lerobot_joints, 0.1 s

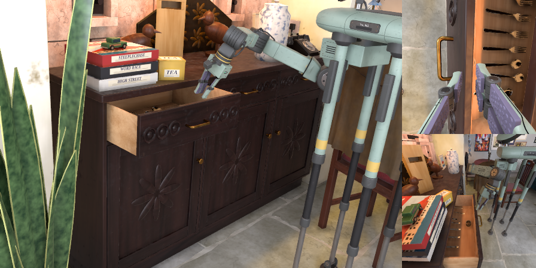R joints -37 110 -83 89 -96 99 22, 367 585 198, 37 23 -90, 89 18 41, 20. Torso joints 605. Camera -912 1580 642, 74 -58 -36, -59 -80 8
{"j1.pos": -37.1, "j2.pos": 109.7, "j3.pos": -83.4, "j4.pos": 89.5, "j5.pos": -95.9, "j6.pos": 99.0, "j7.pos": 21.9, "grip.pos": 17, "t1.pos": 605.5}

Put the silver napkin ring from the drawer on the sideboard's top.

{"j1.pos": -34.4, "j2.pos": 106.8, "j3.pos": -81.0, "j4.pos": 78.2, "j5.pos": -90.6, "j6.pos": 98.4, "j7.pos": 10.3, "grip.pos": 17, "t1.pos": 605.5}
